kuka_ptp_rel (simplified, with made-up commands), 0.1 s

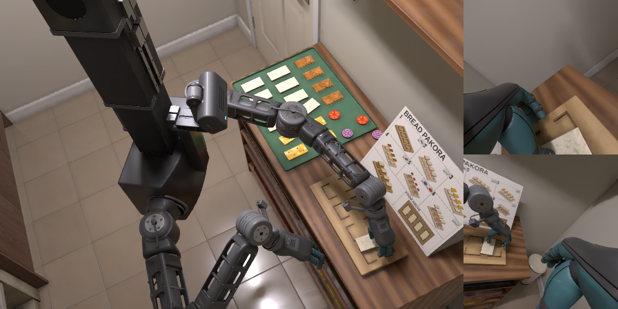R joints 91 68 -59 128 -102 95 -124, 451 -252 1134, 0 0 -100, 100 0 0, 96, tips 15 -12 123, 21 106 124, 4 106 125, -13 107 122. L joints 81 2 -89 44 93 -48 -18, 684 -84 867, 0 0 -100, -56 83 0, 49, tips 15 -15 125, 24 -79 126, 6 -79 126, -10 -41 66. Torso joints 283. Base. Camera 541 -691 2404, -23 49 -84, 97 21 -14

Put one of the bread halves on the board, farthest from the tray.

L: PTP_REL {A1 -0.18, A2 2.01, A3 0.53, A4 2.68, A5 0.40, A6 -0.61, A7 -1.53}
L: GRIP(63.0)
